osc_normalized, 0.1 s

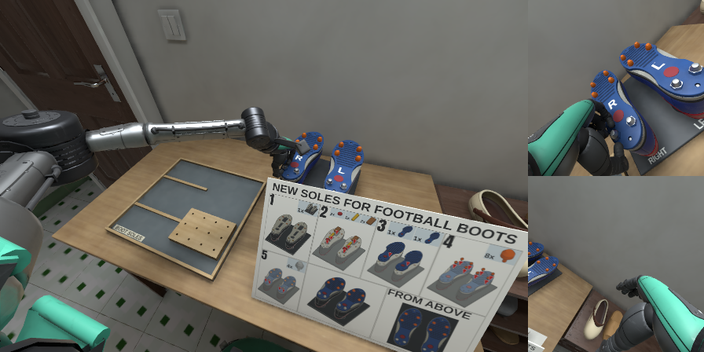R 480 -335 551, 0 0 -100, 100 0 0, 96, tips 15 -12 123, 21 106 124, 4 106 125, -13 107 122, -28 104 102. L 562 140 132, -1 0 -100, -97 23 1, 15, tips 17 -26 106, 17 -68 107, 6 -43 73, -10 -41 64, -22 -40 57. Base. Head 20 39. Camera 128 29 554, 66 27 -71, 34 -94 -4

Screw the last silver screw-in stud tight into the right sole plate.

[0.000, 0.000, 0.000, 0.000, 0.000, 0.000, -1.00, 0.000, 0.000, 0.000, 0.000, 0.000, 0.000, 0.000, 0.000, 0.000, 0.000, 0.000, 0.000, 0.000, 0.000, 0.000, 0.000, 0.000, -0.005, -0.004, -0.004, 0.323, 0.69, 0.000, 0.000, 0.000, 0.000, 0.000, 0.000, 0.000, 0.000, 0.000, 0.000, -0.001, 0.010, 0.005, 0.000, 0.010, 0.000, 0.000, 0.000, 0.000, 0.000]
